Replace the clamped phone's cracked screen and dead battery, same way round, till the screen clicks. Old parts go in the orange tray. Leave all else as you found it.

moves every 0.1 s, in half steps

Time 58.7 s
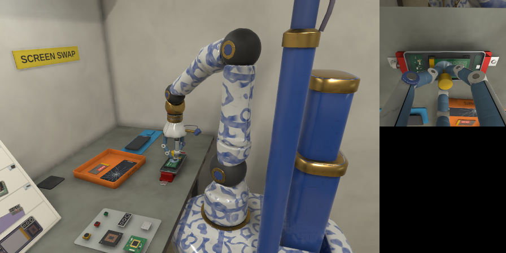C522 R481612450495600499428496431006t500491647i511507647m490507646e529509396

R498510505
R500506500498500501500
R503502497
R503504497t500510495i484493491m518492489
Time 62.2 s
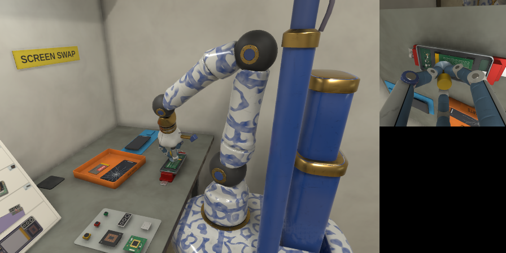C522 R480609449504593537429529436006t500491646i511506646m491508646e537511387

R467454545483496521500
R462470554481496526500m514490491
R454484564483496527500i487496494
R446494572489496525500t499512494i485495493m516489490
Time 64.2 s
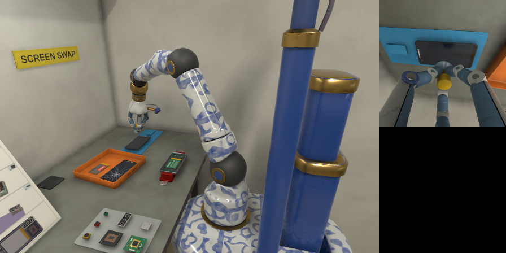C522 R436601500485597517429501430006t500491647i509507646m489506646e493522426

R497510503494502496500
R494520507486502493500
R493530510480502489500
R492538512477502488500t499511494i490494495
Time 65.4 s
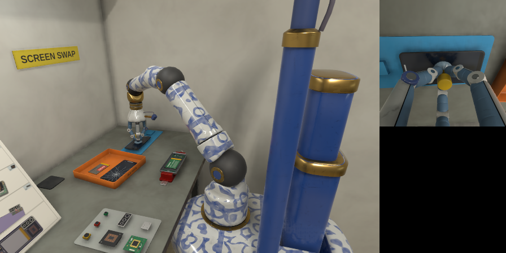C522 R434617502497600494427494431006t500491647i509507646m489506646e482537441

Rt499514492i486491492m519489488
Rt499516491i484490490m521488486
R500504500t499515491
Rt499515491m520489487
Rt499515491
Rt499515491
Rt499515492
Rt499515492
Rt498515492
R500494500t498515491i485490490
R500484500t498515491
R500478500t498513493i487491492m518490489
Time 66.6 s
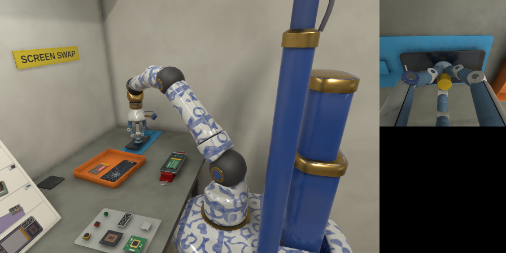C522 R434615502497600494427494431006t500491646i510507646m489506646e482537441

R500478500t498511494i491493494m515492491
R500486500t498511494i491494495
Rt498511494m516491491
Rt498511494
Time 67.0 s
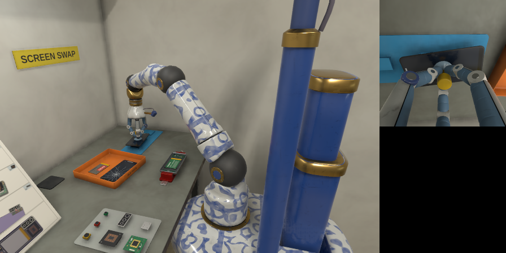C522 R434612502497600494427494431006t500491647i510506646m490507646e483536440

Rt499511494
R501498497t499511494
R504488494t499511494m515490490
R509476490503500503500t499511494
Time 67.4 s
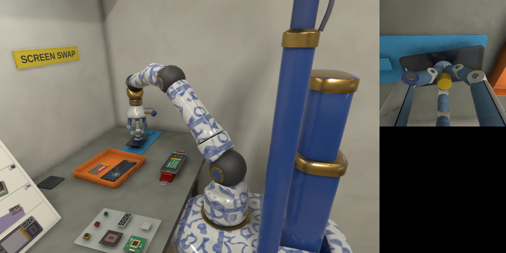C522 R434612502497600494427494431006t500491647i511506646m490507646e483535440

R517464479512500508500t499512494
R526454469521502513500t499512494
R531456462524504516500t499512494i488495494m516489490
R536464458527504517500t498514492i486494492m517488488
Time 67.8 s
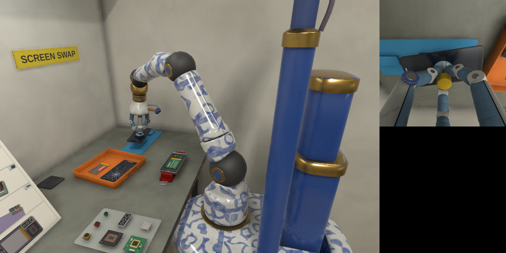C522 R439603496489599508427497432006t500490647i511506646m490507646e493522427

R543470448528504518500t498515491i484492491m518487487
R551474438525504517500t498516490i483492490m519487486
R560484428513506510500t498516491
R565494424t498516491m519487487
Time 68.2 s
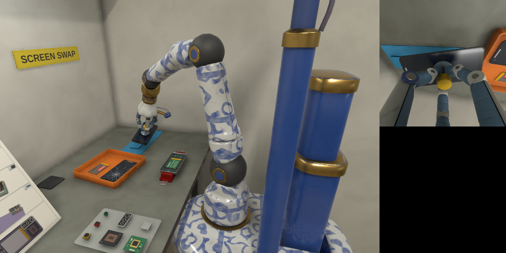C522 R447598486478594524425500434006t500491646i510506646m490506646e512511409

R567498423497506497500t498516491
R567500423491506495500t498516491
R564500426485506491500t498516491
R560500432477506486500t498516491i484492491
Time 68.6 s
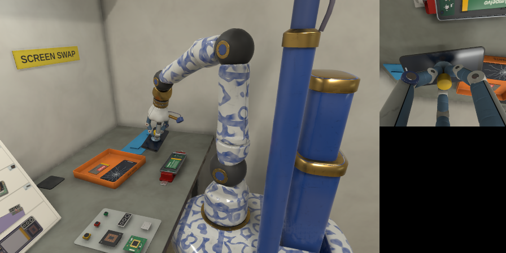C522 R463598467480596522422498438006t500491646i510506646m490506646e527509398

R554500439472506482500t498516491
R548508446469504479500t498516491
R542524451472504482500t498516491
R536540458478504484500t498516491
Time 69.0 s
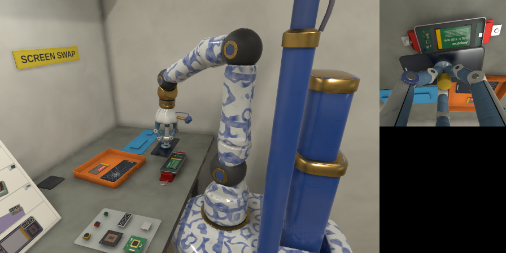C522 R474600455493600503419496441006t500491646i510506646m490506646e530509396

R526538474487502490500t498516491
R512528488494500496500t498516491
R505514496t498513493i487494493m516489489
Rt498511494i490495495m514490491
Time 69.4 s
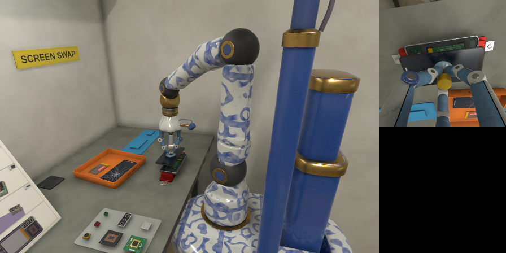C522 R478607451497600498419496442006t500491646i510506646m490506646e529509397

R500500500t498511494
Rt498512494m515489490
R500500500t498512494
R505506498t498512494
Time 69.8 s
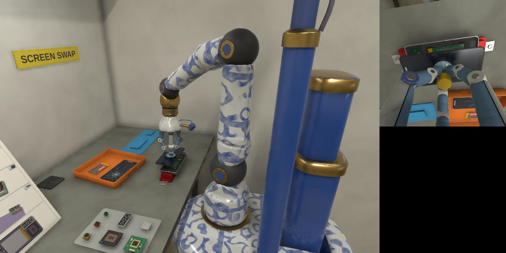C522 R478607451497600497419496442006t500490647i510506646m490506646e529509397

R511512495500498500500t498512494
R515520494t498512493
R514524492500498500500t498512493
R508520494500498500500t498512493
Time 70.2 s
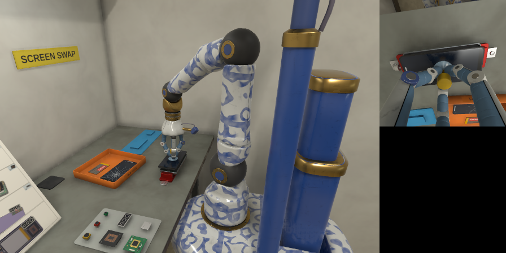C522 R480611450497600497420496441006t500490647i510506646m490506646e529509397

R504512498t498512494
R500510500t498512494
R500508500t498512494i490496495
R500512500t498513493i488495494m517489489
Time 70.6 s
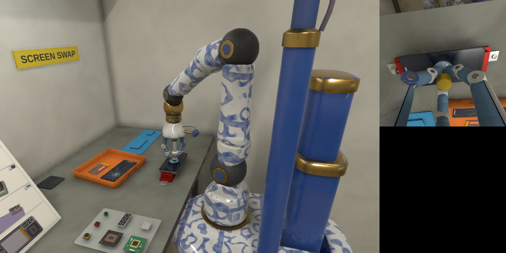C522 R481613449497600498420496440006t500490647i510506646m490506646e529509397

R500516500t498515492i486493492m518488488
Rt498516491i484492491m518487487
Ri482489488m518489488
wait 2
R499510498
R499506498
R500502500
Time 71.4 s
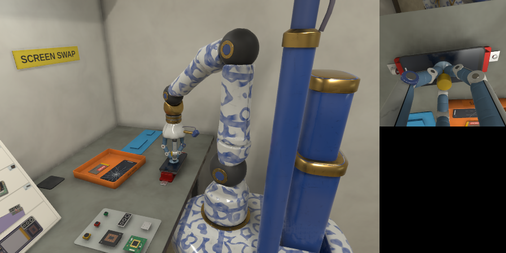C522 R481613449497600498420496440006t500491646i510506646m490506646e529509398

R500498500
R500494500
R500492500t500513493i485491491m516490491
R500492500t500515492i483490489m518489489
Rt500516491i482490488m519489488
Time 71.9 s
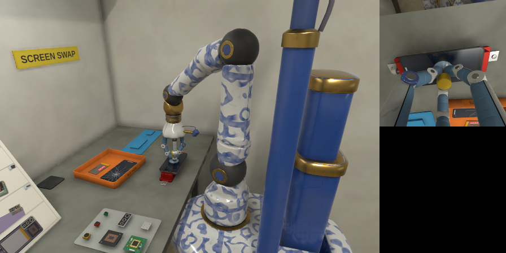C522 R481612449497600497420496440006t500490647i510506646m489506646e529509397

hold
Rt500511494i488493493m514491492
R500498500
R499488498
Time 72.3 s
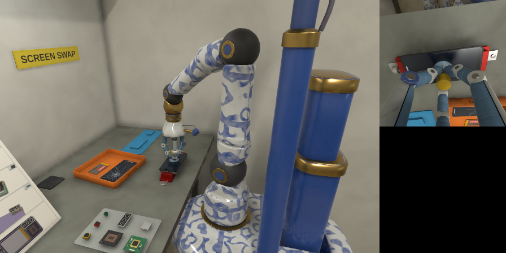C522 R481611449497600497420496440006t500490647i510506646m489507646e529509397

R492474497503500501500
R474458492510500507500
R454452485517500514500
R436468478522500521500
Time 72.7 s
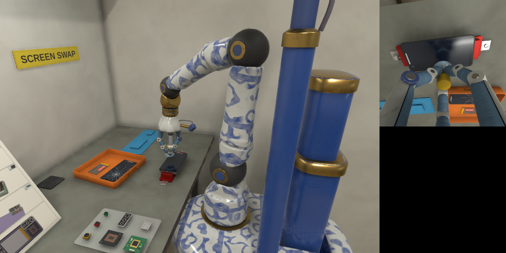C522 R475603448492600505420496440006t500490647i510506646m489506646e535510393

R422488475521500523500t500512494i487493493m515490491
R408498475514500522500t500514493i485492491m517489489
R400500476506500519500t500515492i483491490m518488488
R394502479499500513500t500516491i482491489m519488487
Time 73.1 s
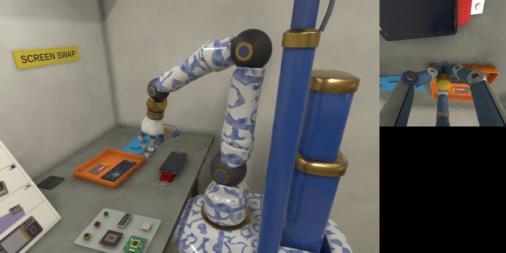C522 R456602443477596515421491439006t500491647i510506646m489506646e533510393

R394502477498498510500
R392502478497498508500
R392502478495498509500
R390502478495500509500
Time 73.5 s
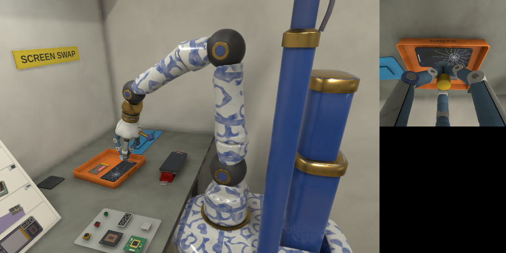C522 R433602438472595513422485439006t500491647i510506646m489506646e519510399

R393502479497500508500
R394502479497498508500
R392502478497498508500
R392502478496498506500
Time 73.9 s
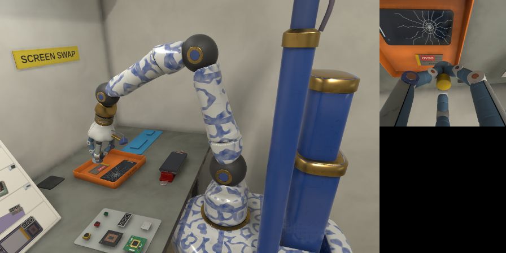C522 R410602432468594510423480439006t500491647i510506646m489506646e503513404

R390502478
R390500478495500498500
R391502480494500492500
R396514482495500489500
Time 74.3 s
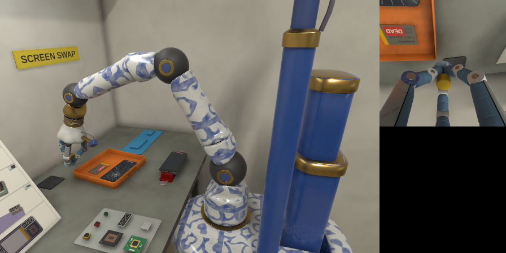C522 R387602428470595507423480439006t500491647i510506646m489506646e483522408

R410524483495500489500
R439526490
R464522494499500498500
R486512497t500513493i486492491m517489489
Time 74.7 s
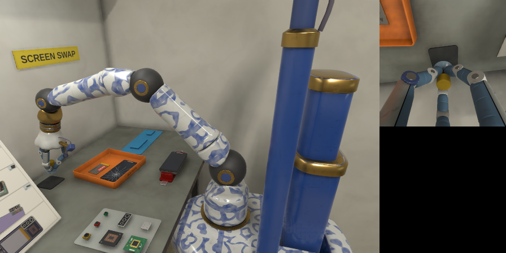C522 R373607425476597505422484440006t500491647i510506646m489506646e467534409

Rt500511494i488494493m514491491
hold
hold
hold
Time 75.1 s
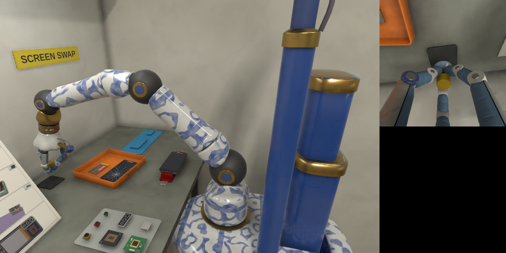C522 R372607425476597505422483440006t500490647i510506646m489506646e467535409

R498504501498500496500
R494510501498500490500
R484520503496500482500
R478530505496498476500
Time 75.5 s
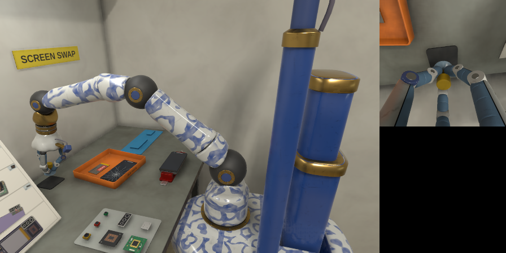C522 R371610425483598503421488440006t500490647i510506646m489506646e461541410

R480540504497498477500t500512493i487493492m515490490
R486542504498500486500t500514492i485492491m517489488
R495534502499500492500t500512493i487493492m515490490
R498524501t500511494i488494493m514491491
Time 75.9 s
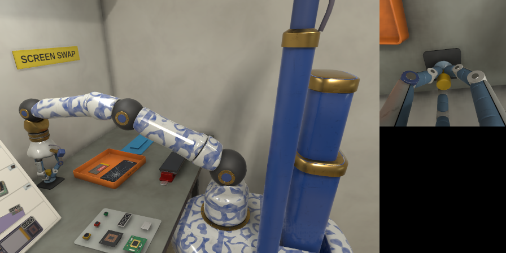C522 R368618426495600501420497440006t500490647i510506646m490506646e451556411

R500512500
hold
Rt500512494i487493493m515490491
Ri488494494m514491491
Rt500509495i490495495m512492493
R500500500t500503498i497498498m504497498
R500498500t500499500i501500500m499500500
Rt500499500i501501500m499501500
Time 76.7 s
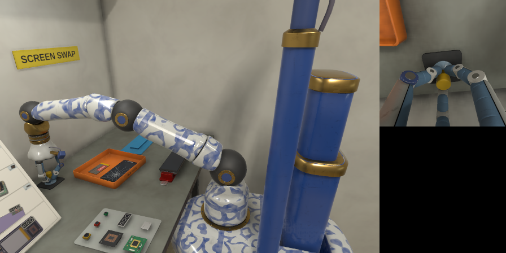C522 R368619425495600501420497440009t500489647i511506646m488507647e451557412

Rt500499500i501501500m499501500
Rt500498500i502501500m498501500
Rt500493500i505503500m495503500
Rt500488500i510506500m490505500
Rt500486500i512507500m489506500
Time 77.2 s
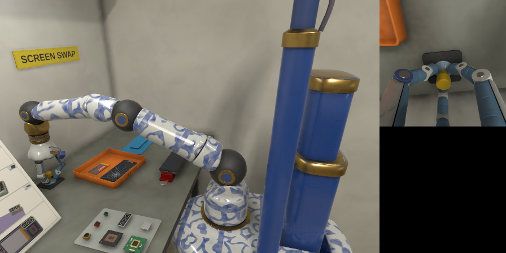C522 R368619425495600501420497440021t500482647i516509646m484510647e451557412

Ri508505500m492504500
hold
hold
R500492500501500502500
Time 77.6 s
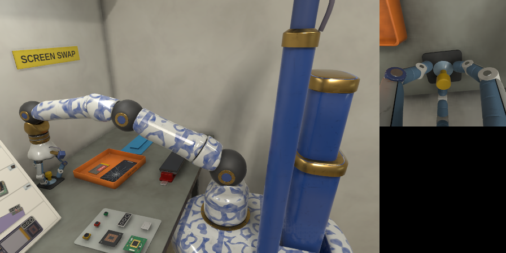C522 R368619425495600501420497440039t500472647i524514646m476514647e451557412

R500482500
R500468500501500502500
R502456499500500504500
R508446499502500510500
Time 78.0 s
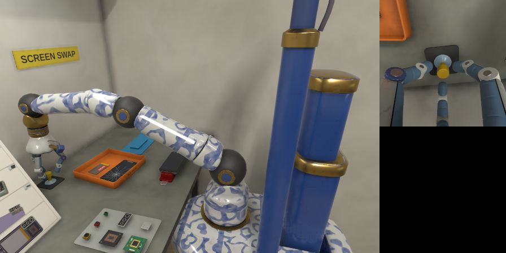C522 R368613425493600501420495440039t500472647i524514646m476514647e453554411

R521442497504500518500
R529442496504500524500
R534442494504500529500
R532448493504500529500
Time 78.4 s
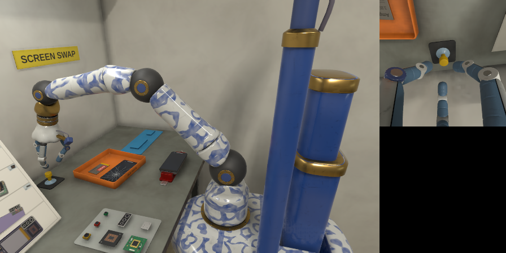C522 R373599424474596505423482439039t500472647i524514646m476514647e468534409

R528454494505500526500
R523464497504500520500
R516476497502500514500
R508488499
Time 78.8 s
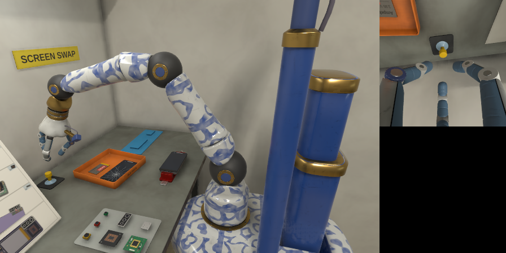C522 R377592424460591507426473439039t500472647i524514646m476514647e481523407

hold
hold
hold
hold
